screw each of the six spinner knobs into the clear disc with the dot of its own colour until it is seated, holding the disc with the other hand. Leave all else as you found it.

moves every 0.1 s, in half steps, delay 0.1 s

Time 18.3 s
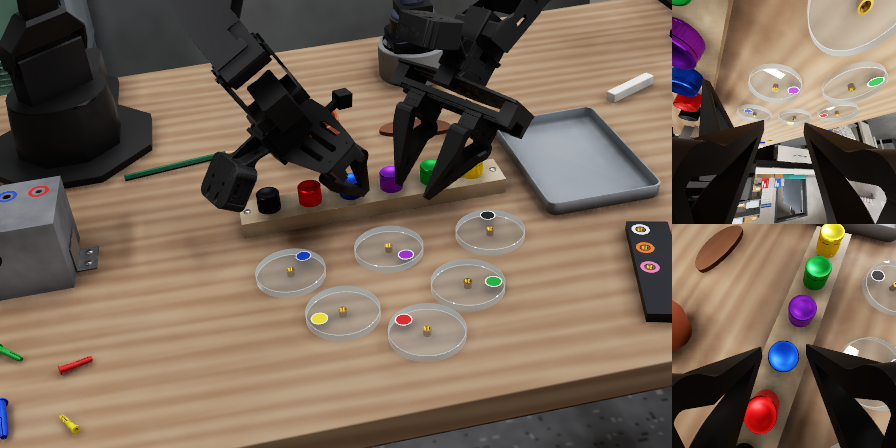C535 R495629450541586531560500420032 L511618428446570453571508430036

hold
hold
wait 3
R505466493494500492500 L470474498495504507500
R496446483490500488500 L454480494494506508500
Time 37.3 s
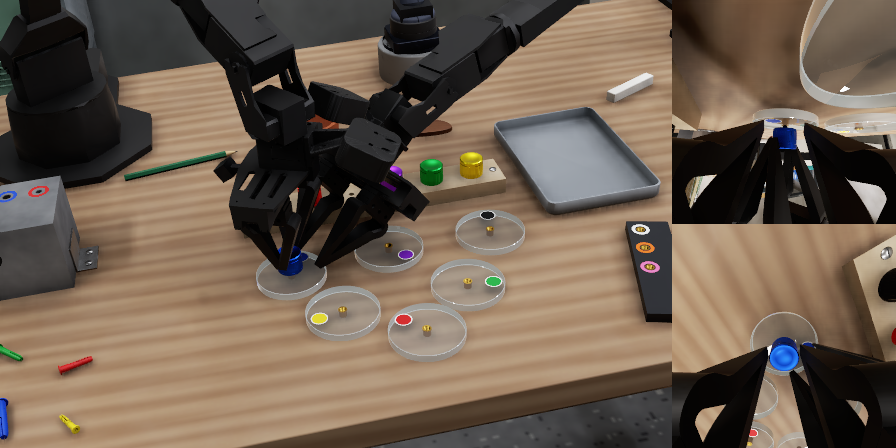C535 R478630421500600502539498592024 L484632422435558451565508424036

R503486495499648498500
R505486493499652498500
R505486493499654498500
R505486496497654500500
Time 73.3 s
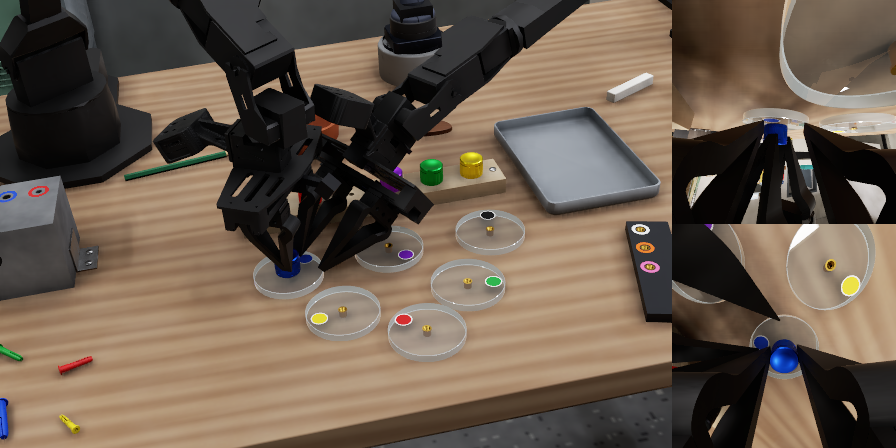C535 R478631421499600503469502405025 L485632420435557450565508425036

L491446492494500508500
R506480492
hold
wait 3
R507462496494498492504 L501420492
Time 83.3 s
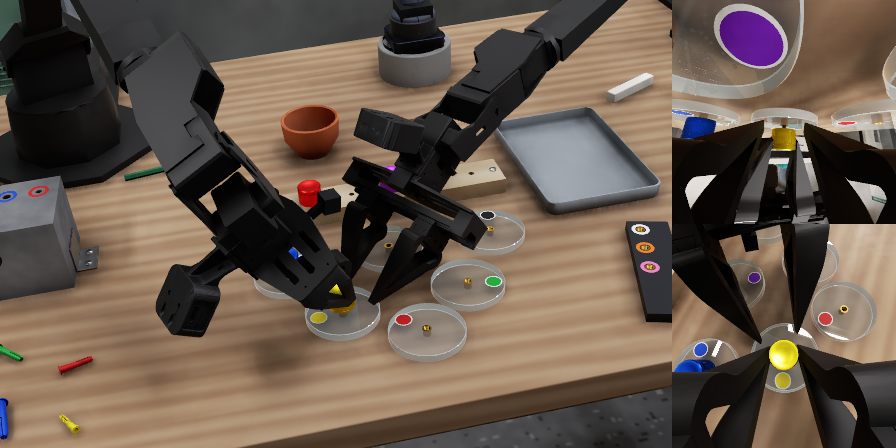C535 R491630405545586525550499413023 L496631406440557444572509431036

R505472496495596497500
R505474496495596497500
R502474496495596497500
R502474496495596497500
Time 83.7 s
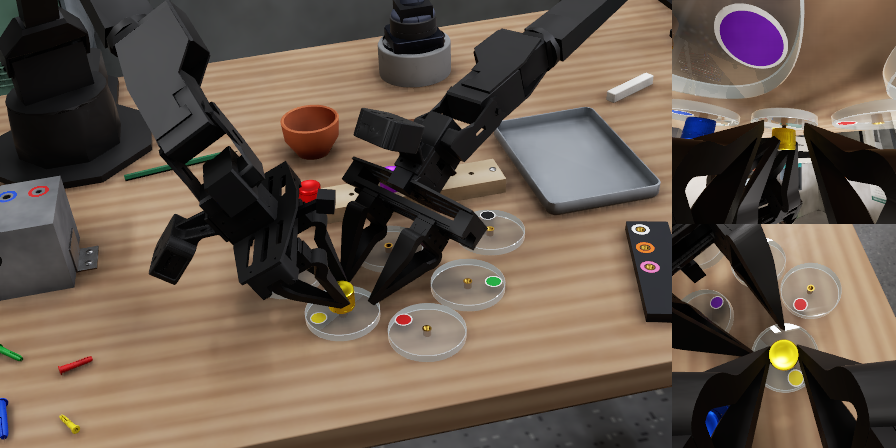C535 R491630405550586499498500400023 L496631406440557444572509431036

R502474496493594498500
R503470495493588498500
R505468493490562498500
hold
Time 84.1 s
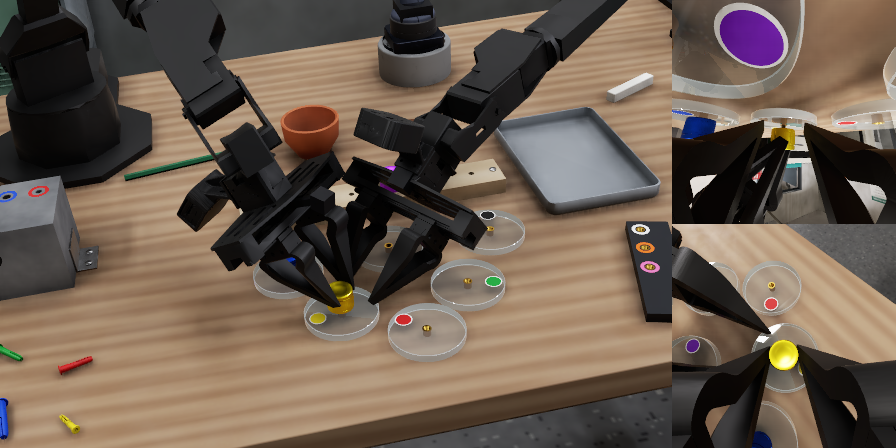C535 R490631405541587474445501416023 L496631406440557444572509431036

hold
hold
R509466495493500495511
hold
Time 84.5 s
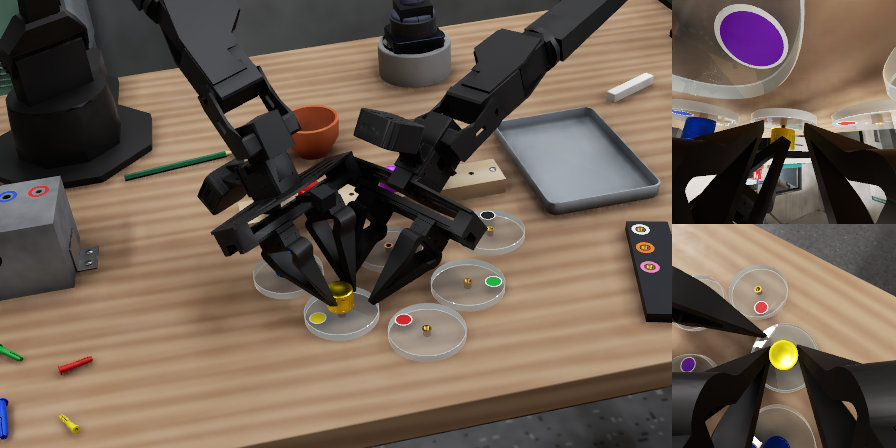C535 R490631405536587468435499424023 L496632406440557444572509431036

hold
hold
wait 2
R508476494504458507500
R508482491511418520500
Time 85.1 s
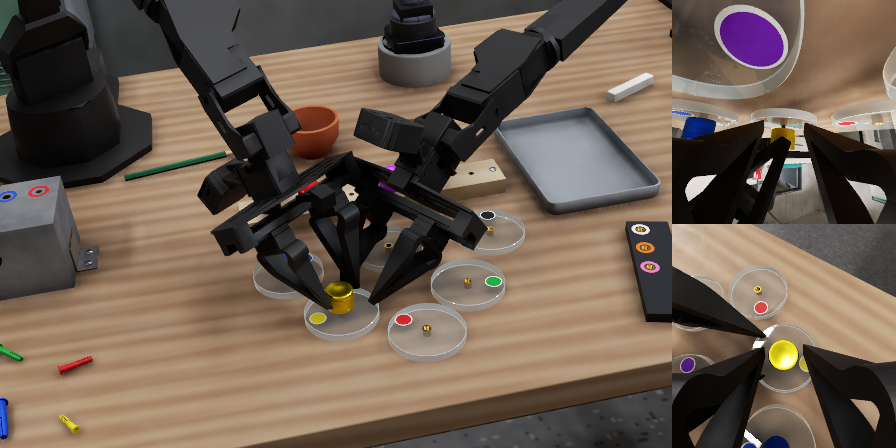C535 R490631405536588468435499424034 L496632406440557444572509431036

R506482485515386531500
R500484482515380537500
R505480491506374542500
R510478497496372542500
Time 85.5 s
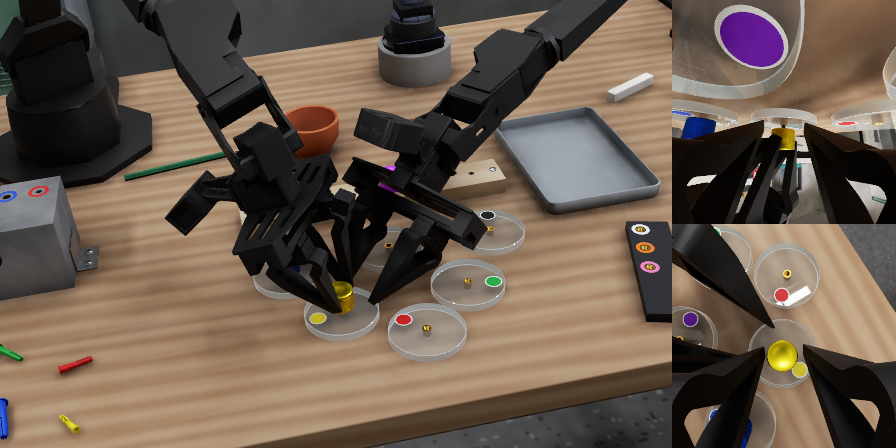C535 R490631404529595496491498400034 L496632406440557444572509431036

R510478500486370543500
R513478500480368539500
R513480497480368526500
R512480495485370513500
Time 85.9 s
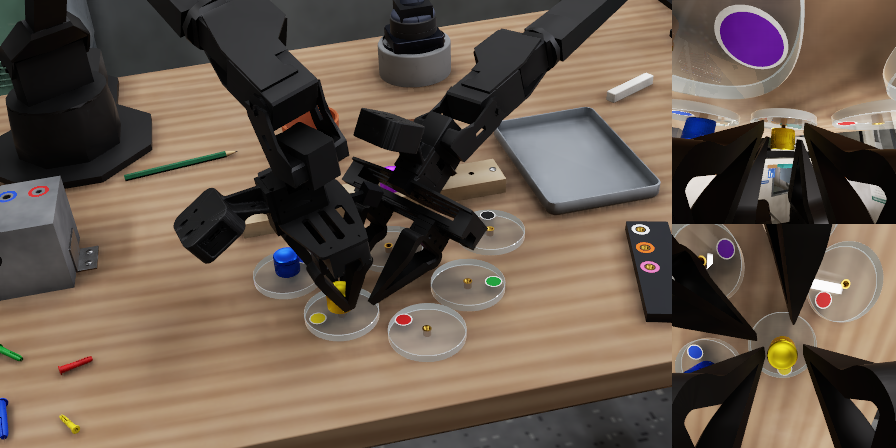C535 R490630405508600505553500415034 L496632406440557444572509431036

R508480491488372502500
R507480489492374496500
R510480490493372495500
R509480492496372495500
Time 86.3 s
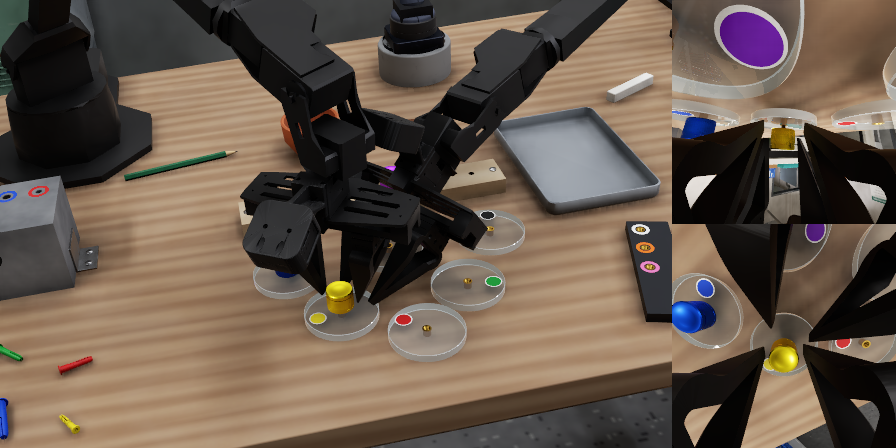C535 R490630405499600502598501482034 L496632406440557444572509431036

R509480492496372495500
R509480492496374495500
R509482492495374494500
R509482492495372494500
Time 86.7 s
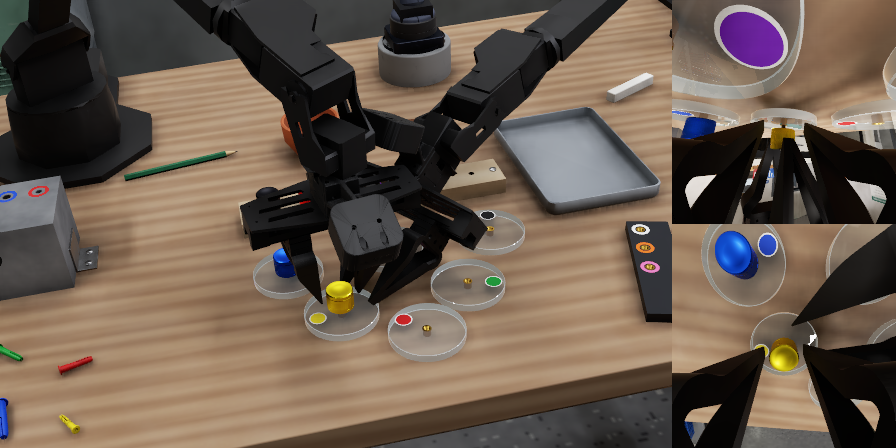C535 R490630405499600502585500552034 L496632406440557444572509431036

R509482492495372494500
R508482494496380495500
R508482494496414495500
R508482494496452495500
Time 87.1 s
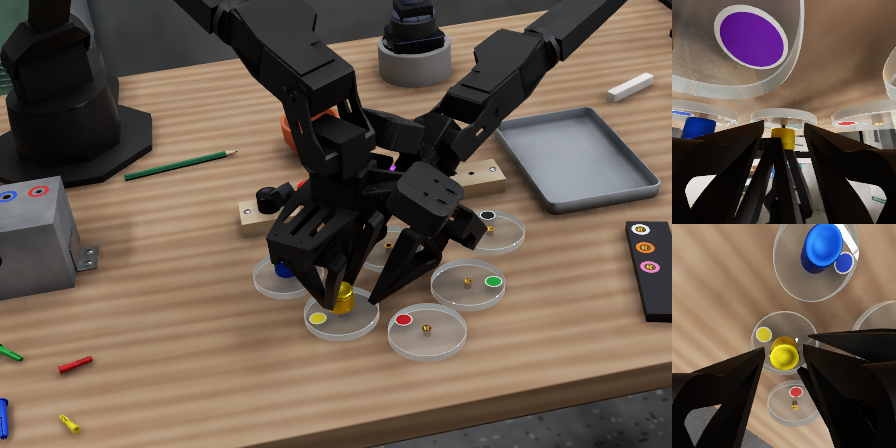C535 R490630405500600502538498593034 L496632406440557444572509431036

hold
hold
R508480494496548495465
R505476493496598495500
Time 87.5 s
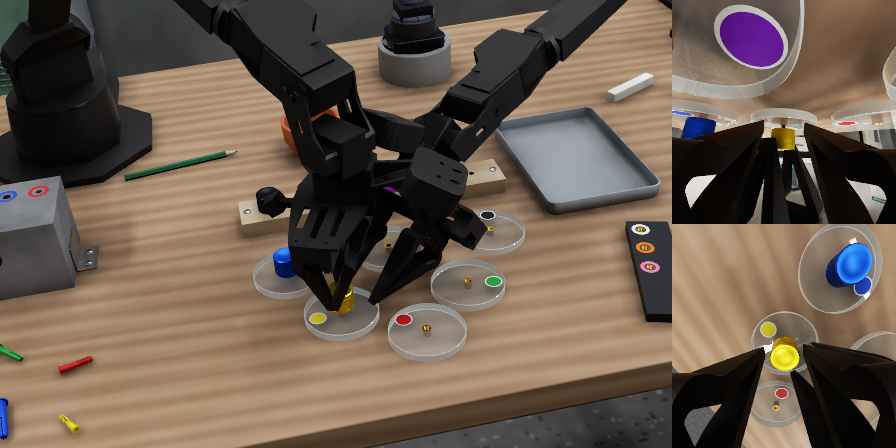C535 R490630405500600502519498598034 L496632406440557444572509431036

R505476493497638497500
R505476493497650497500
R505476493497654497500
R505476493497654497500
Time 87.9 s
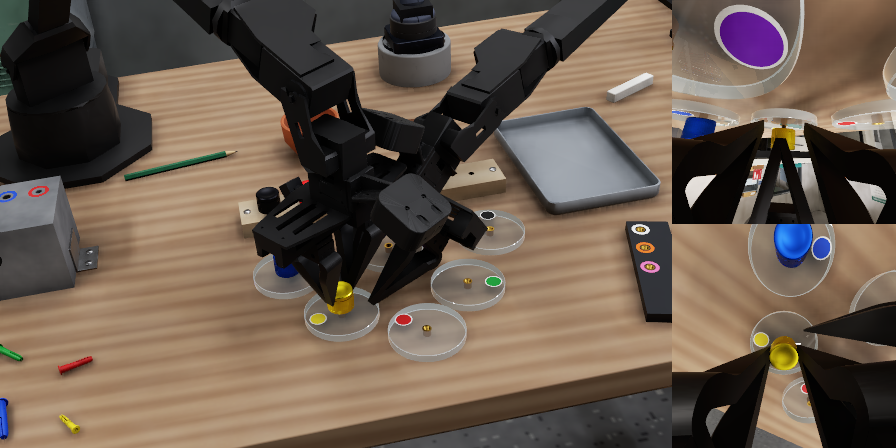C535 R490630405500600502580499559023 L496632406440557444572509431036

R506476495497654497500
R506476495497652497500
R506476495497652497500
R506476495497652497500
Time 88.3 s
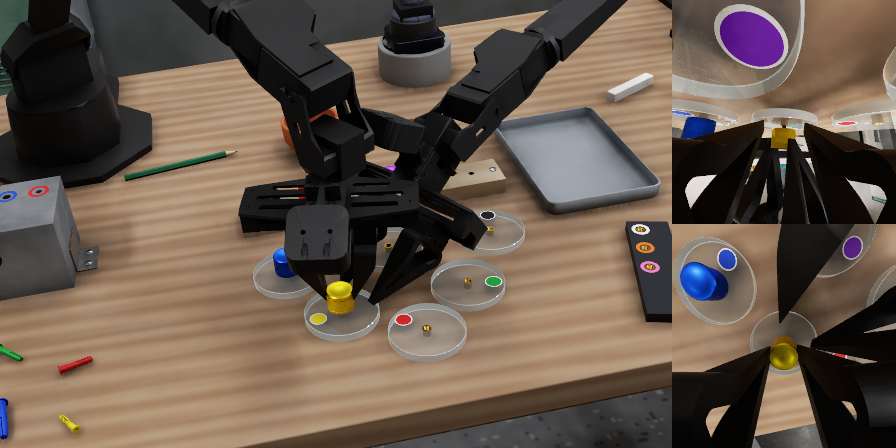C535 R490630405500600502597501476023 L496632406440557444572509431036

R506476495497654497500
R506476495497654497500
R506476495497654497500
R506476495497654497500
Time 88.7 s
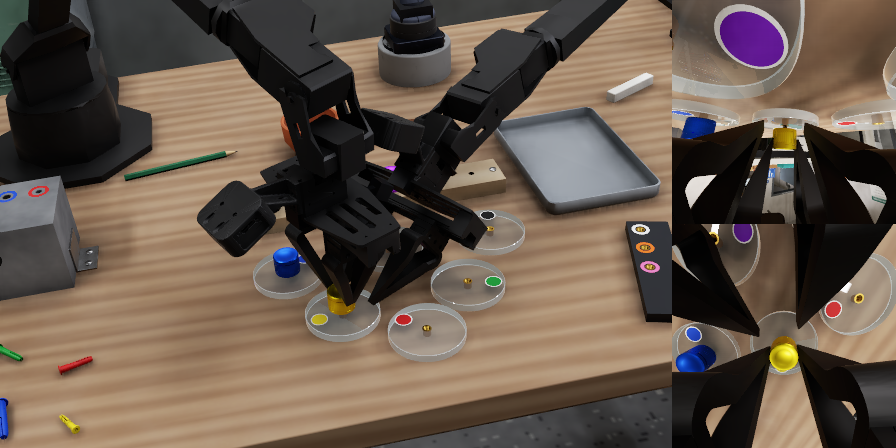C535 R490630405500600502553502415023 L496632406440557444572509431036

R506476495497654497500
R506476495497644497500
R506476495496604498500
hold
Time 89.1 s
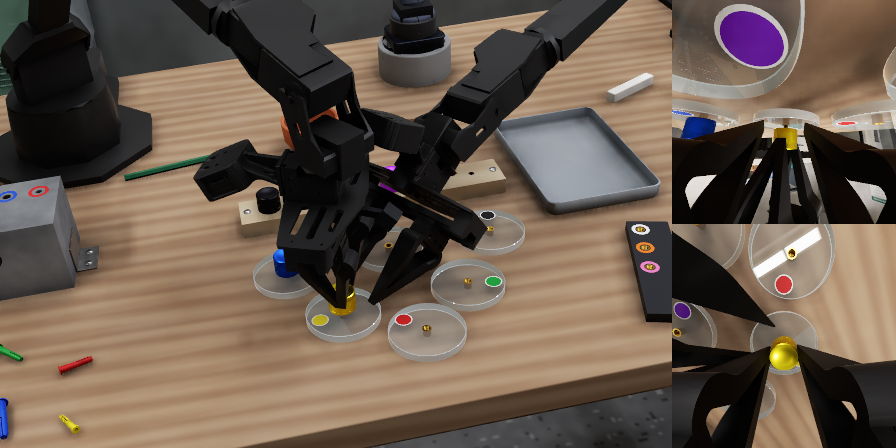C535 R490630405500600502468502405023 L496632406440557444572509431036

hold
hold
R505476493495454494510
R505474493495404494508
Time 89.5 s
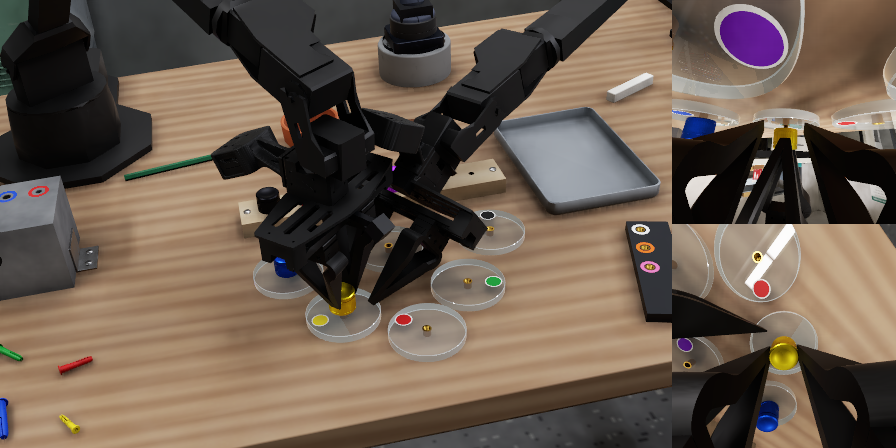C535 R490630405500600502447502415023 L496632406440557444572509431036

R505474493495364494500
R505474493495352494500
R505474493495348494500
R505474493495348494500
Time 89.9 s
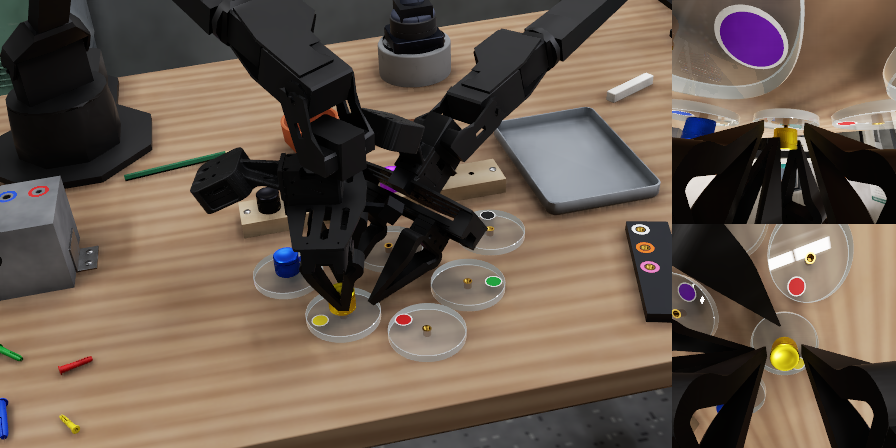C535 R490630405500600502507502400032 L496632406440557444572509431036

R506474492493348495500
R506474492493348495500
R506474492493348495500
R508474494495348494500
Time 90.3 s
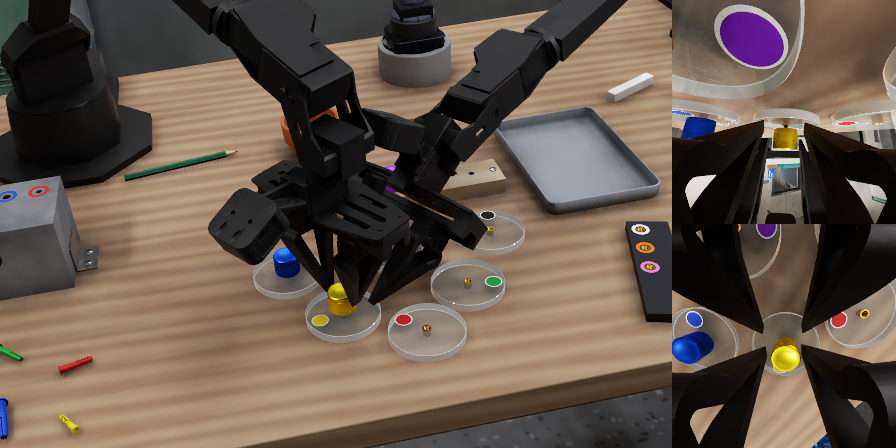C535 R490630405500600502587501451032 L496632406440557444572509431036

R508474494495348494500
R508474494495348494500
R508474494495348494500
R508474494495346494500
